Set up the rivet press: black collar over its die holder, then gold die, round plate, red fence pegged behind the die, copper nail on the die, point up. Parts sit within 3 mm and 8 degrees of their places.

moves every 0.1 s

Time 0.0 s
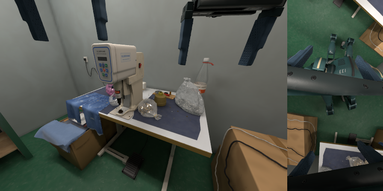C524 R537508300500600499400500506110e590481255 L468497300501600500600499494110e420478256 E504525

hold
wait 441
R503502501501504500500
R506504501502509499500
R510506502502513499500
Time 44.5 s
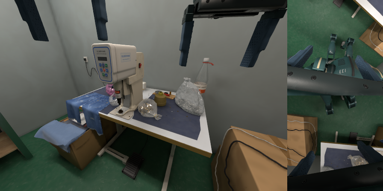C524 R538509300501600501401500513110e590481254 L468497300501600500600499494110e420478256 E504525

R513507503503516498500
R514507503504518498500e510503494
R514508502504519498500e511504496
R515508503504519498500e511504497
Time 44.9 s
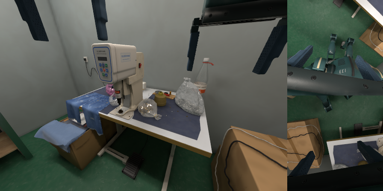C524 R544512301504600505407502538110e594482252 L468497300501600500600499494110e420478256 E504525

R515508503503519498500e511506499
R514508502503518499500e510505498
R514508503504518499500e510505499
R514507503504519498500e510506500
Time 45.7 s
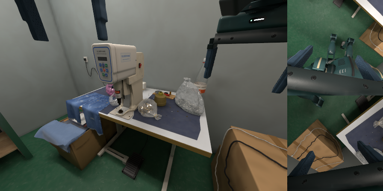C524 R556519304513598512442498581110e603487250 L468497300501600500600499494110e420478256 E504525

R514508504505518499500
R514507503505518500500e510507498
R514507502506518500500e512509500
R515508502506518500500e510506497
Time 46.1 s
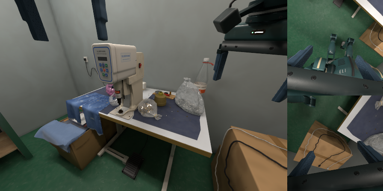C524 R562523305517597516466491594110e607490250 L469497300501600500600499494110e420478256 E504525

R514508502506518500500e509506497
R514508503506518500500e510509500
R514508503507517500500
R515507503507517500500
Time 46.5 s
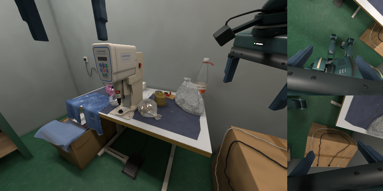C524 R568526306522596520492482598110e611493249 L468497300501600500600499494110e420478256 E504525

R514507502507517501500e509507497
R514507503507518501500e510510501
R514508503508518501500
R514508503508517500500
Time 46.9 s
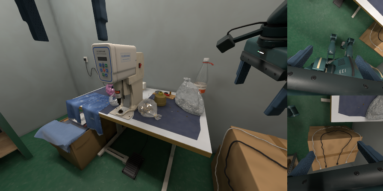C524 R574529308526594523514473595110e615496248 L468497300501600500600499494110e420478256 E504525

R514508502508517501500e508508498
R514507502508517501500e510512501
R514507502508517502500
R514507503508516502500
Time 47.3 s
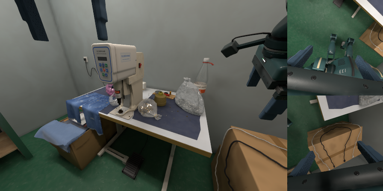C524 R580533309531591527541461582110e619501247 L468497300501600500600499494110e420478256 E504525

R514507503509516502500
R514508503509516502500e509511499
R514508502509516502500e510513501
R514507502510516502500
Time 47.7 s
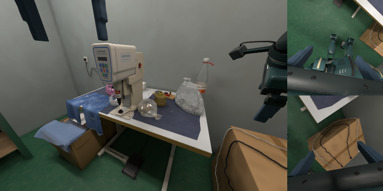C524 R587536310536588531561453564110e623505246 L468497300501600500600499494110e420478256 E504525

R514507503510516502500
R514507503510516502500
R514507503510516502500
R514507502511516502500
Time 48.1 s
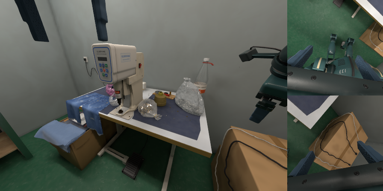C524 R593539311541584535575447540110e626509245 L468497300501600500600499494110e420478256 E504525

R514507502511515503497e507514499
R514507502511515503500e508516500
R514508503511515503497e507513498
R514507503511515503500
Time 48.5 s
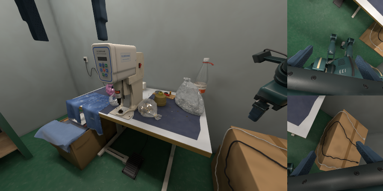C524 R598542313546580539584447512104e629515244 L468497300501600500600499494110e420478255 E504525

R514507502511515503495
R514507502512514503500
R514507502512514503494
R513507502512514503500
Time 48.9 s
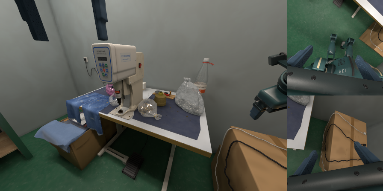C524 R605545314550576542586451485093e632519242 L468497300501600500600499494110e420478256 E504525

R513507503512514504493
R514507503513513504500
R514507502513513503492
R514507502513513503500
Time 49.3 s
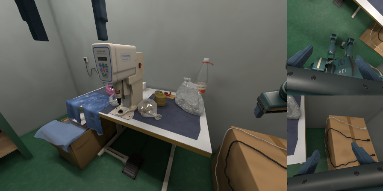C524 R610548315555570545583461459078e634525240 L468497300501600500600499494110e420478256 E504525

R514507502513513504493
R513507502513513504500
R513507502513513503492
R514506502513512503500
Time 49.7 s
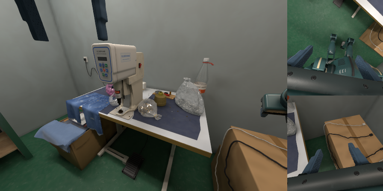C524 R616551316560565546574476437063e636530239 L468497300501600500600499494110e420478256 E504525

R514506502514512504493
R514507501514513504500
R513507501512512503496
R510505501509509502500
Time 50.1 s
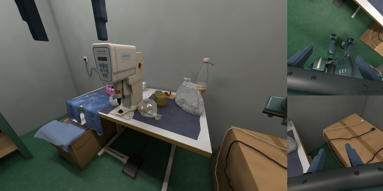C524 R622554317565559547562494422051e637535237 L468497300501600500600499494110e420478256 E504525

R507503501507506502500
R503502501504503501500
hold
hold
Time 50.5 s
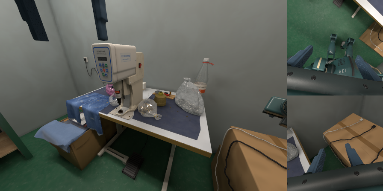C524 R624555317567557547557500418051e637536237 L468497300501600500600499494110e420478256 E504525

hold
hold
hold
hold
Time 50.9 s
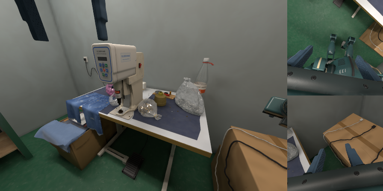C524 R624555317567557547557500418051e637536237 L468497300501600500600499494110e420478256 E504525

B502500503
B507499511
B515498524
B524497538
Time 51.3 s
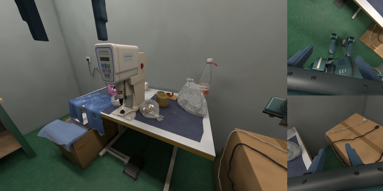C524 R625556316567557547557501418051e638537235 L469498299501600500600499493110e421479255 E504525

B531496550
B537496560
R500500500 B542496567
B546495572
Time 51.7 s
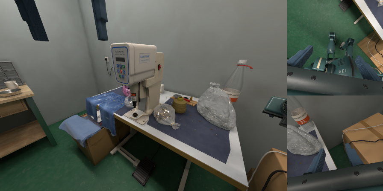C525 R622559321566557548559500419051e637539241 L467500301501600500600499496110e419482256 E504525

B547495575
B547496575
B545496572
B541496567
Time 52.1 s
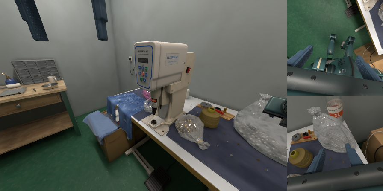C525 R621550312568557546556500417051e633531238 L465492298501600500600499492110e416474255 E504525

B536496559
B530497548
R500499499500500500500 B523497537
B515498525
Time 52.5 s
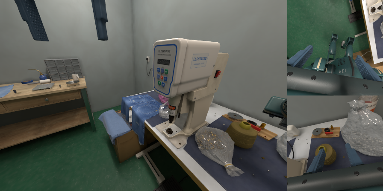C525 R623553316568557546556500417051e635533238 L467494301501600500600499493110e418476257 E504525

hold
hold
hold
hold
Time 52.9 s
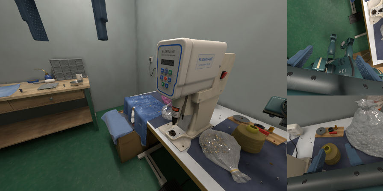C525 R624552314568557546556500417051e636532233 L469494299501600500600499492110e420475255 E504525

hold
hold
hold
hold
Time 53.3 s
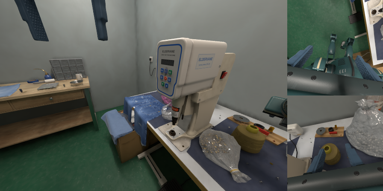C525 R624552314568557546556500417051e636532233 L469494299501600500600499492110e420475255 E504525

hold
E491502
E468509
E435519
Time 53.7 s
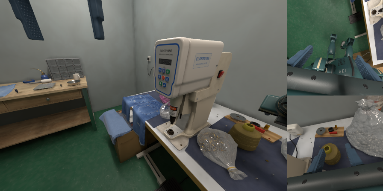C525 R623552316567557547558500418051e636532236 L467494298501600500600499494110e419475254 E502525

E405527
E389531
E393530
E417524
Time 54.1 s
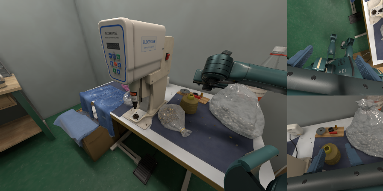C532 R577552358544557569584500446051e621532289 L441493282501600500594499533110e413475222 E478532

hold
hold
hold
hold
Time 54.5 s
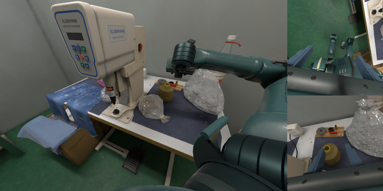C535 R544547373528557577594500465051e601527315 L426488270501600500585499552110e412470206 E468535

hold
hold
hold
hold
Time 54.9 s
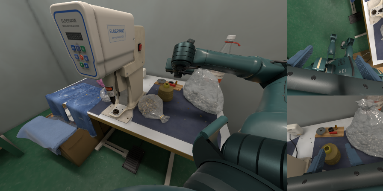C535 R544547373528557577594500466051e601527315 L426488270501600500585499552110e412470206 E468535

hold
hold
hold
hold
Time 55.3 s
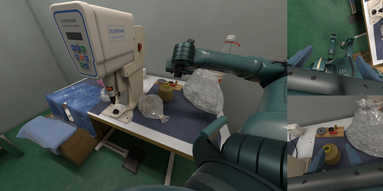C535 R544547373528557577594500466051e601527315 L426488270501600500585499552110e412470206 E468535

hold
hold
hold
hold
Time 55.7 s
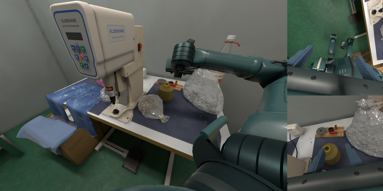C535 R544547373528557577594500466051e601527315 L426488270501600500585499552110e412470206 E468535

hold
hold
hold
hold
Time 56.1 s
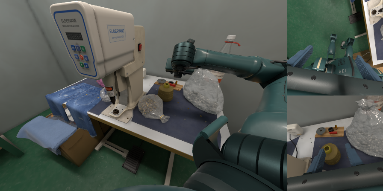C535 R544547373528557577594500466051e601527315 L426488270501600500585499552110e412470206 E468535

hold
hold
hold
hold
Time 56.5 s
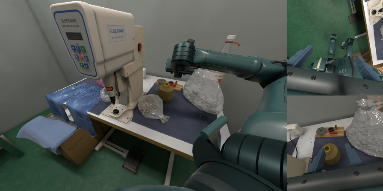C535 R544547373528557577594500466051e601527315 L426488270501600500585499552110e412470206 E468535

hold
hold
hold
hold
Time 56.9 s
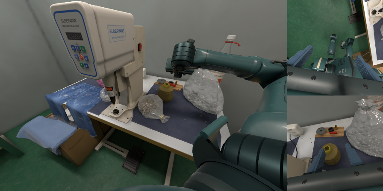C535 R544547373528557577594500466051e601527315 L426488270501600500585499552110e412470206 E468535

hold
hold
hold
hold
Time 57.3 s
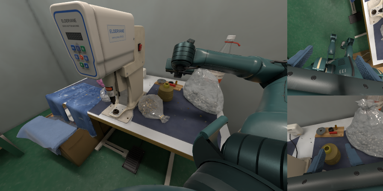C535 R544547373528557577594500466051e601527315 L426488270501600500585499552110e412470206 E468535

hold
hold
hold
hold
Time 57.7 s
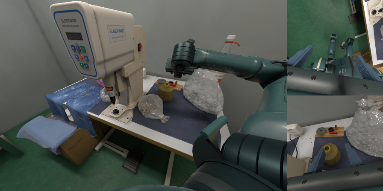C535 R544547373528557577594500466051e601527315 L426488270501600500585499552110e412470206 E468535

hold
hold
hold
hold
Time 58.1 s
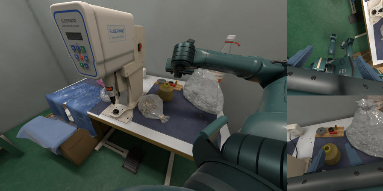C535 R544547373528557577594500466051e601527315 L426488270501600500585499552110e412470206 E468535

hold
hold
hold
hold
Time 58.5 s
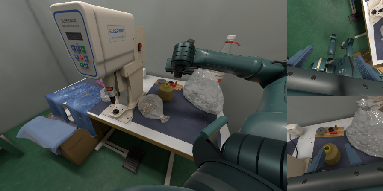C535 R544547373528557577594500466051e601527315 L426488270501600500585499552110e412470206 E468535

hold
hold
hold
hold
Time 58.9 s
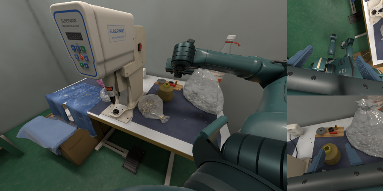C535 R544547373528557577594500466051e601527315 L426488270501600500585499552110e412470206 E468535

hold
hold
hold
hold
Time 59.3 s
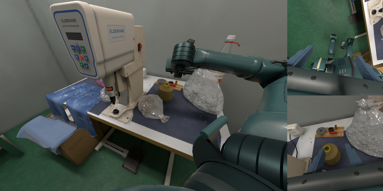C535 R544547373528557577594500466051e601527315 L426488270501600500585499552110e412470206 E468535

hold
hold
hold
hold
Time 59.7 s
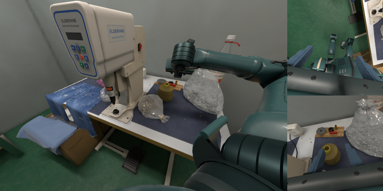C535 R544547373528557577594500466051e601527315 L426488270501600500585499552110e412470206 E468535

hold
hold
hold
hold
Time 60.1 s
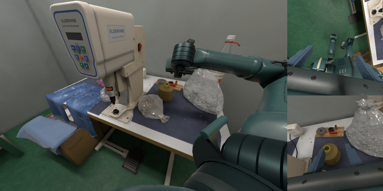C535 R544547373528557577594500466051e601527315 L426488270501600500585499552110e412470206 E468535

hold
hold
hold
hold
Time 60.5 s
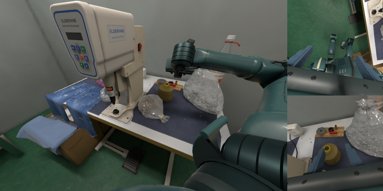C535 R544547373528557577594500466051e601527315 L426488270501600500585499552110e412470206 E468535

hold
hold
hold
hold
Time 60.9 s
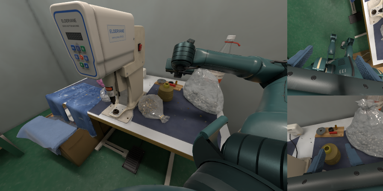C535 R544547373528557577594500466051e601527315 L426488270501600500585499552110e412470206 E468535

hold
hold
hold
hold
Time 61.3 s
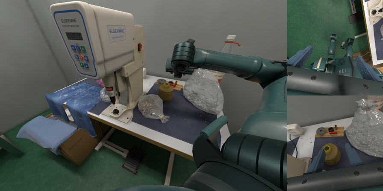C535 R544547373528557577594500466051e601527315 L426488270501600500585499552110e412470206 E468535

hold
hold
hold
hold
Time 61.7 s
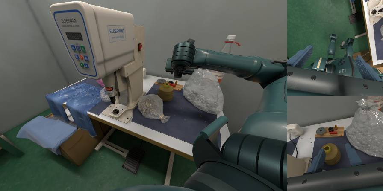C535 R544547373528557577594500466051e601527315 L426488270501600500585499552110e412470206 E468535

hold
hold
hold
hold
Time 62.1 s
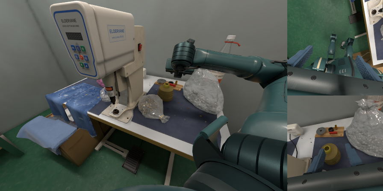C535 R544547373528557577594500466051e601527315 L426488270501600500585499552110e412470206 E468535

hold
hold
hold
hold
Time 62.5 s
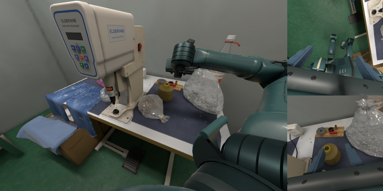C535 R544547373528557577594500466051e601527315 L426488270501600500585499552110e412470206 E468535

hold
hold
hold
hold
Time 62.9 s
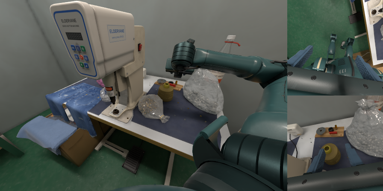C535 R544547373528557577594500466051e601527315 L426488270501600500585499552110e412470206 E468535

hold
hold
hold
hold
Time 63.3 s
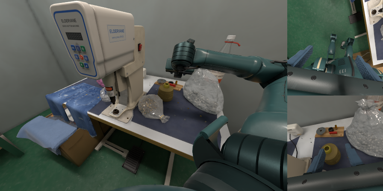C535 R544547373528557577594500466051e601527315 L426488270501600500585499552110e412470206 E468535

hold
hold
hold
hold
